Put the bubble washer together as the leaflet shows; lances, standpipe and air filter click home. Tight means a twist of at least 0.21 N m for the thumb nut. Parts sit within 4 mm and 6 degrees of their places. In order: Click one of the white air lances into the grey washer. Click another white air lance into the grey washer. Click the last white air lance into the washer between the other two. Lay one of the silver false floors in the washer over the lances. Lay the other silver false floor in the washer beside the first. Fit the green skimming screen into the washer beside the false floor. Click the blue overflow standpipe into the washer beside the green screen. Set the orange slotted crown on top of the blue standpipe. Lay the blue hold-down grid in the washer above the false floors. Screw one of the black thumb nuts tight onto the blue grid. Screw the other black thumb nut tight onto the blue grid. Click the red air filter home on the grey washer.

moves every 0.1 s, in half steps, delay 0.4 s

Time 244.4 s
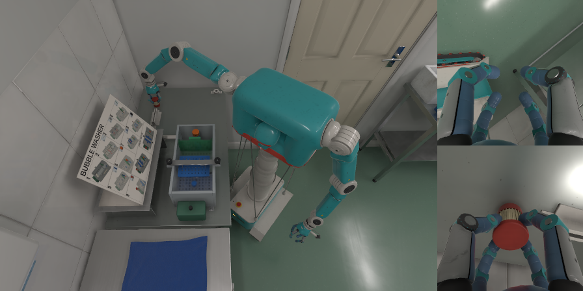C554 R394756536500600501452501412033t500477623i523500623m500524623r476500623e451661519 L615866342459588475524484404040t500527623i526500623m500474623r474500623e651751377

R504466487t500524487i467500479m500465478r532500481
R511438471t500524486i466500478r533500480
R521418445
R531410422500502500500
R536410407500504500500
R539418401498506500500m500464477
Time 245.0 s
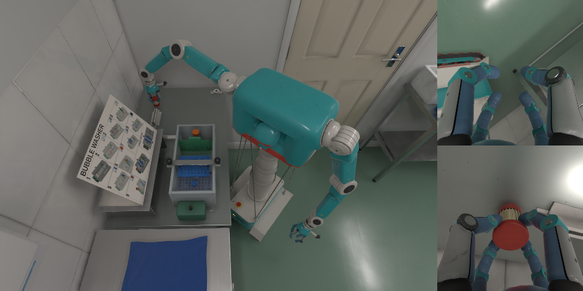C554 R394752534500600501452501412033t500478623i523500623m500524623r476500622e452659521 L615865342459588475524484404040t500527623i526500623m500474623r474500623e651751377

R540424397
R542426396500504500500
R542426396500504500500
R542424396498506498500
R540426397498506498500
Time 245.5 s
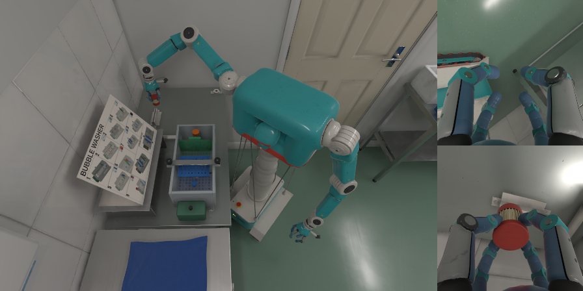C554 R403730511499600500449500414033t500478623i523500623m500524623r476500622e466648530 L615866342459588475524484404040t500527623i526500623m500474623r474500623e651751377

R540428397
R542430396500504500500
R543436392500506500500
R544454386
R546474382498504500500
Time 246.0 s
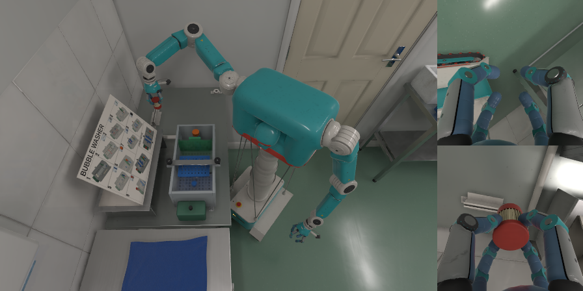C554 R413710483499600500445499416033t500478623i523500623m500524623r476500622e468646530 L615865342459588475524484404040t500527623i526500623m500474623r474500623e651751377

R547492378498506500500
R547504378500506500500
R547510378500506498500e437518402
R547512376498506500500e445518393
R547510376498506502500e454516387
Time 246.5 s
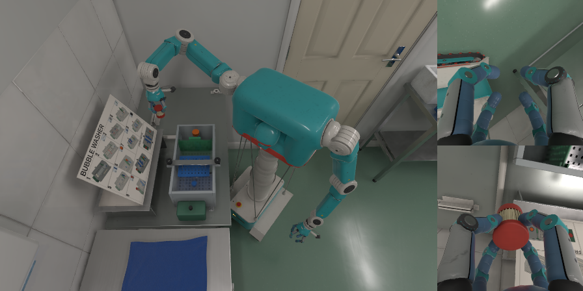C554 R425698452498600500442498419033t500478623i523500623m500524623r476500622e456649520 L615866342459588475524484404040t500527623i526500623m500474623r474500623e651751377

R547510378500506500500
R547510378500506500500
R547512378498506500500
R549510378498506500500
R549510376498506502500
